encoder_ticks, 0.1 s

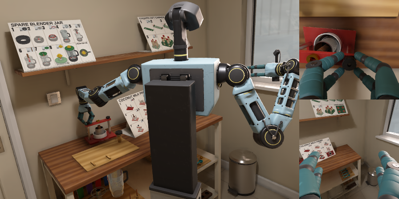R joints -13 22 66 143 -73 88 -112, 340 -315 1341, 76 62 -20, 62 -78 -9, 112, tips 19 -66 131, 19 66 131, -19 66 131, -19 -66 131. L joints -20 60 47 52 -127 89 97, 201 747 1011, 0 0 -100, -89 45 0, 18, tips 19 17 131, 19 -17 131, -19 -18 131, -19 17 131. Torso joints 885. Base. Camera -948 -330 1588, 85 43 -29, 43 -90 -8
1902,2295,2795,3674,1217,3046,777,112,19,-66,131,19,66,131,-19,66,131,-19,-66,131,1825,2726,2581,2635,605,3063,3156,18,19,17,131,19,-17,131,-19,-18,131,-19,17,131,885,0,0,2048

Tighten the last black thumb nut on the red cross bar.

1902,2295,2795,3674,1217,3046,777,112,19,-66,131,19,66,131,-19,66,131,-19,-66,131,1871,2707,2599,2631,546,3083,3587,18,19,18,131,19,-17,131,-19,-18,131,-19,18,131,885,0,0,2048
